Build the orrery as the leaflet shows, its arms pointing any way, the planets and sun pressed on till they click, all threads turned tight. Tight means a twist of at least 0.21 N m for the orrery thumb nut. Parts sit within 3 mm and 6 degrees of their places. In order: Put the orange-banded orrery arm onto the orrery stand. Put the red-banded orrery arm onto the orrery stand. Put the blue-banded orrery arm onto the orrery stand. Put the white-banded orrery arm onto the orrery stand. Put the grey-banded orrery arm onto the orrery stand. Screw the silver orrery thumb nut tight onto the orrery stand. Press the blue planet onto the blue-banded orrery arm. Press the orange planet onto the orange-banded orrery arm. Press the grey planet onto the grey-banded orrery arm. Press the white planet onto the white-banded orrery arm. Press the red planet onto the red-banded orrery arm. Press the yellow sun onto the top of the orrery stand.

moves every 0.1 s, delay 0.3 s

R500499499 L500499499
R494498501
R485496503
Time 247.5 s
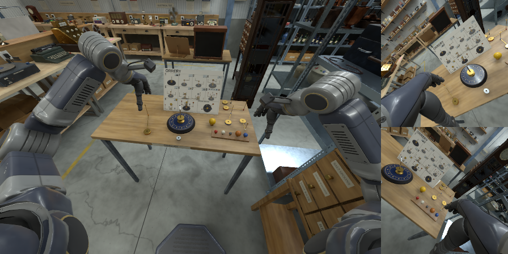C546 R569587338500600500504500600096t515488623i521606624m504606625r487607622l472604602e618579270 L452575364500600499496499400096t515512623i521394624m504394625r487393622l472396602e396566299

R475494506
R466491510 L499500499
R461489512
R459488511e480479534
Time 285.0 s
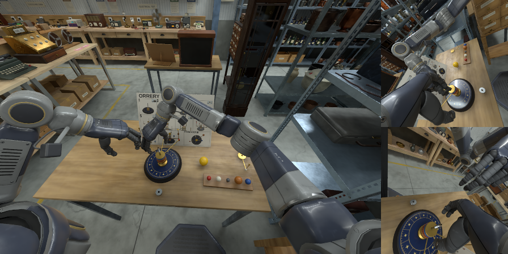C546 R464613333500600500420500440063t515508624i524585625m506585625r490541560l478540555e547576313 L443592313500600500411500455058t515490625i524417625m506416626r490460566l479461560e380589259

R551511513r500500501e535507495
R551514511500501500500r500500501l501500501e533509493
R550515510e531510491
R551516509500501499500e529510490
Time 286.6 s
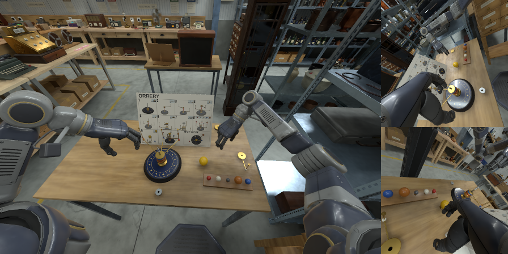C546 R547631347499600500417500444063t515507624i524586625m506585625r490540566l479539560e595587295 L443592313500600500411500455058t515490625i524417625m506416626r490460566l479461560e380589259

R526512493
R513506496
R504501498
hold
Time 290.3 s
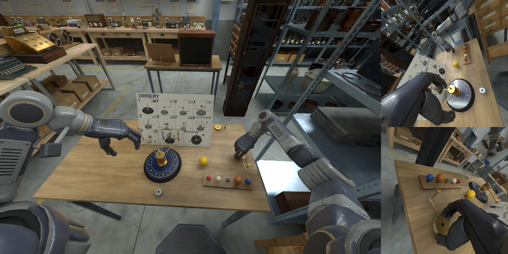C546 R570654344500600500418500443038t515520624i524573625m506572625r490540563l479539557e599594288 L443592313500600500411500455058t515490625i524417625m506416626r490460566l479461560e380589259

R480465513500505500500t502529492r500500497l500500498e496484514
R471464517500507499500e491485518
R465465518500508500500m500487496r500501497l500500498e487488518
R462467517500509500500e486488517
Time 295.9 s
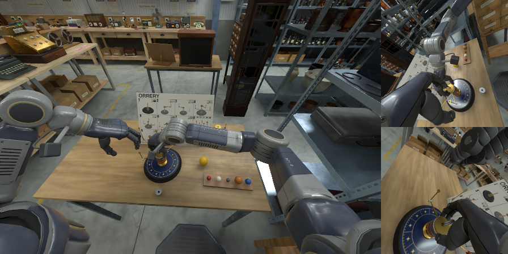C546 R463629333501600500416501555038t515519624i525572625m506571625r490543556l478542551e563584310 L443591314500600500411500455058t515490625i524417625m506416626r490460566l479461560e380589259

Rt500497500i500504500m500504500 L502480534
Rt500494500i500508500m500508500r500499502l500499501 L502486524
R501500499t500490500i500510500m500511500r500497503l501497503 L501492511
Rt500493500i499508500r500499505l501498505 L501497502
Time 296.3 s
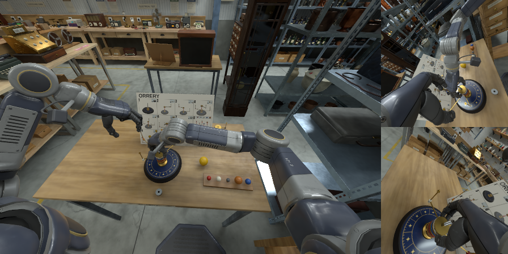C546 R463629333501600500416501555043t515516624i525575625m506574625r490543556l478542551e563584310 L444582328500600500411500455058t515490625i524417625m506416626r490460566l479461560e380579271

Rt500497500r500499503
R501496499r500501505l500500502
R501486499m501501500r500499505l500501503
R501474499r500499505
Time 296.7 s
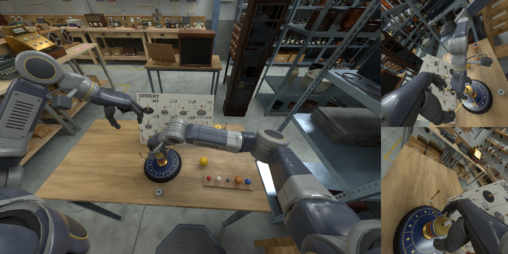C546 R463629333501600500416501555062t515507625i524585626m506584625r490541560l479539554e563584310 L444579333500600500411500455058t515490625i524417625m506416626r490460566l479461560e382575277

R501464499l500500503
R503458500e500478506
R513457508500501500500e507476505
R524460517500502500500e515479502
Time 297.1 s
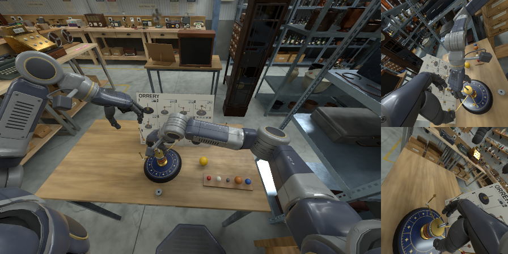C546 R463621333501600500416501555063t515508625i524585626m507586625r490540566l478540558e563581311 L444579333500600500411500455058t515490625i524417625m506416626r490460566l479461560e382575277

R532464523500504500500
R536467526500505500500
R537470527500505500500
R537472527500506500500
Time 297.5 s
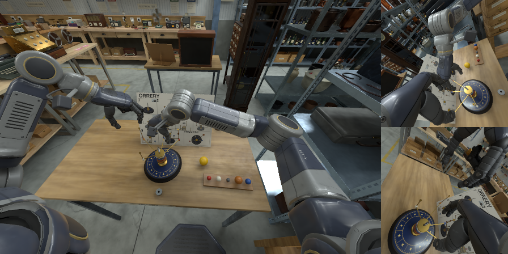C546 R470603338500600500418500557063t515508625i524585626m507586625r490540566l478539559e566572313 L444579333500600500411500455058t515490625i524417625m506416626r490460566l479461560e382575277

R538473527500506500500e517487496
R539474528500506500500e518486495
R539476529500507500500e515489495
R540479530500507500500e512489496
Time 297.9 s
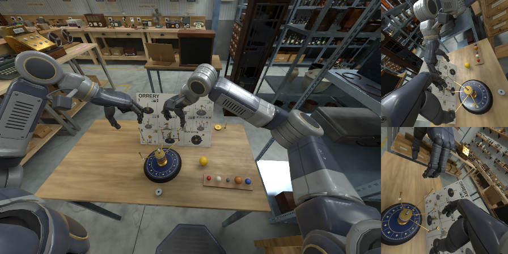C546 R485590350500600500423500563063t515508625i524585626m507586625r490540566l478539559e575567311 L444579333500600500411500455058t515490625i524417625m506416626r490460566l479461560e381575277

R541480530501507500500 L501499499
R541482530500507500500
R541484530500507500500
R542488530500506500500
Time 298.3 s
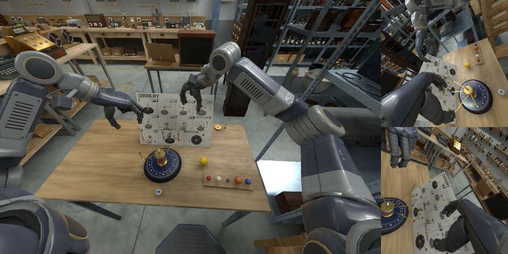C546 R502580364500600499430500571063t515508625i524585626m507586625r490540566l478539559e582561309 L444579333500600500411500455058t515490625i524417625m506416626r490460566l479461560e381575277

R543492531501506499500e503491499
R543497532501507499500e503492498
R542506531501507500500e501498500
R541515529500506500500e499503501
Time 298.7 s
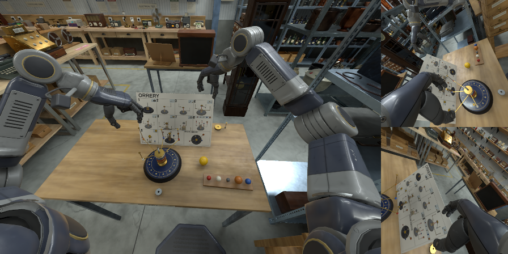C546 R521574378500600499437501578063t515508625i524585626m507586625r490540566l478539559e585557308 L444579333500600500411500455058t515490625i524417625m506416626r490460566l479461560e381575277

R536526526500505500500
R529536521501505500500
R521545514501505500500
R514549509501505499500
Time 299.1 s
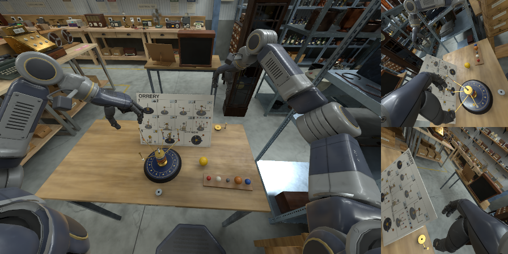C546 R539579392500600499445501583063t515508625i524585626m507586625r490540566l478539559e586557307 L444580333500600500411500455058t515490625i524417625m506416626r490460566l479461560e381576276

R507551504500504500500e503525495
R503552500500503500500
R500553498501503500500
R498553497501502500500
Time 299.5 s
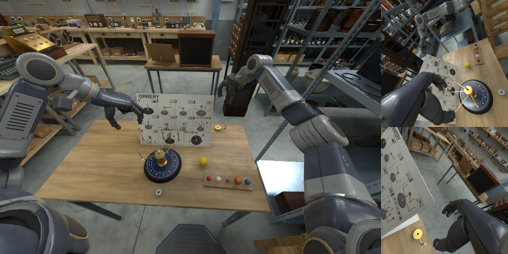C546 R546597398500600499450501587063t515508625i524585626m507586625r490540566l478539559e587567306 L444580333500600500411500455058t515490625i524417625m506416626r490460566l479461560e381576276

R498552496500501500500
R497550496500501500500e494521496
R498541497
R500530498
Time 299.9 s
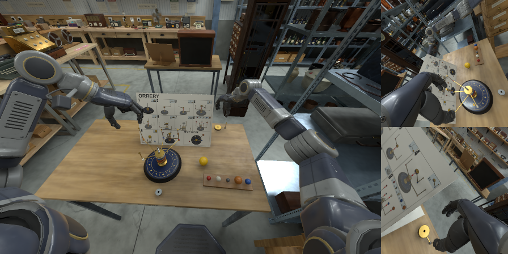C546 R547623398500600500454500589063t515508625i524585626m507586625r490540566l478539559e588579303 L444579333500600500411500455058t515490625i524417625m506416626r490460566l479461560e381575277

R500516498
hold
R500498499
hold
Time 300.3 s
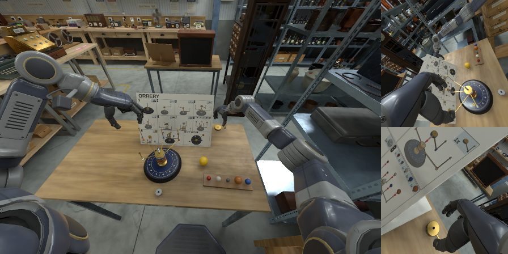C546 R546640397500600499455501589063t515508625i524585626m507586625r490540566l478539559e586587301 L444579333500600500411500455058t515490625i524417625m506416626r490460566l479461560e381575276

hold
hold
R501509500
R501519501
R500524500
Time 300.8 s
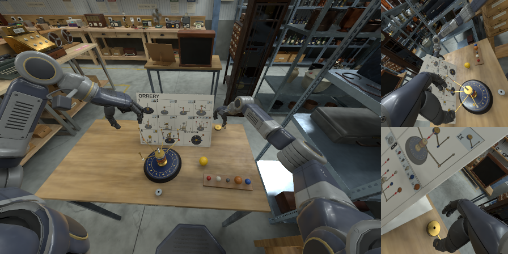C546 R546640397500600500455500589063t515508625i524585626m507586625r490540566l478539559e585587301 L444579333500600500411500455058t515490625i524417625m506416626r490460566l479461560e381575277

R500524499
R500520498
R501514498
R501507499
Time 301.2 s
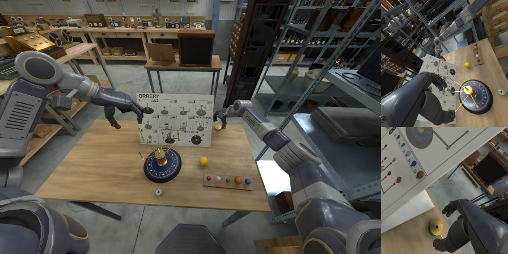C546 R546647398500600499455501589063t515508625i524585626m507586625r490540566l478539559e583590301 L444579333500600500411500455058t515490625i524417625m506416626r490460566l479461560e381575277

hold
hold
hold
Rt500504500i500495500m500495500
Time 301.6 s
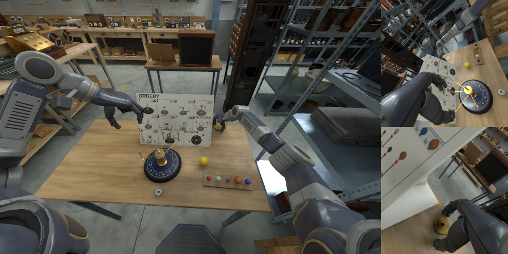C546 R546653398500600500455500589063t515508625i524585626m507586625r490540566l478539559e580593301 L444579333500600500411500455058t515490625i524417625m506416626r490460566l479461560e381575277

hold
Rt500504500m500495500
Rt500504500i500495500m500495500
Rt500504500i500495500m500495500
Rt500504500i500495500m500495500
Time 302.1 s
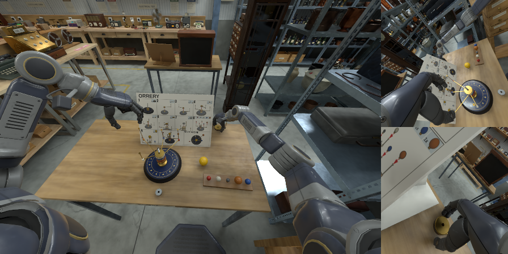C546 R546653398500600500455500589056t515511625i524581626m507582625r490540566l478539559e580593301 L444579333500600500411500455058t515490625i524417625m506416626r490460566l479461560e381575277

Rt500504500i500495500m500495500
Rt500504500i500495500m500495500
Rt500504500i500494500m500495500
Rt500501500i500499500m500499500
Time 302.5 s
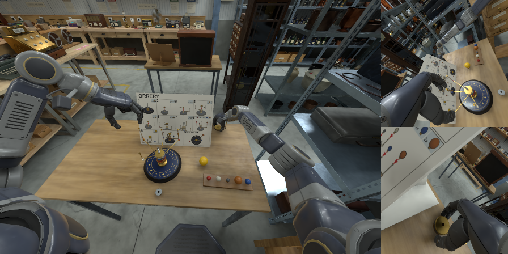C546 R546654398500600500455500589046t515515625i524576626m507576625r490540566l478539559e580593301 L444579333500600500411500455058t515490625i524417625m506416626r490460566l479461560e381575277

Rt501512498i499495499m499495498r500500498l501500499
Rt501523495i499490498m499491497r500500497l501500498
Rt502530492i499486496m499487495
Rr500500497l501500498
R500492498t502529492i498484496m500485495r500500497l501500498
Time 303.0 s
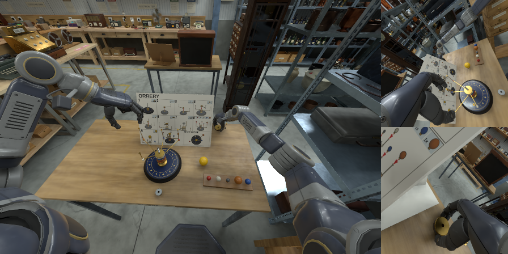C546 R546653398500600500455500589041t515517625i524573626m506573625r490540566l478539559e580593301 L444579333500600500411500455058t515490625i524417625m506416626r490460566l479461560e381575277

R500479498l501500498
R503464499501497500500r500500497l500500498e510485503
R507453498501494500500e513479505
R510448496500492500500r500500497l500500498
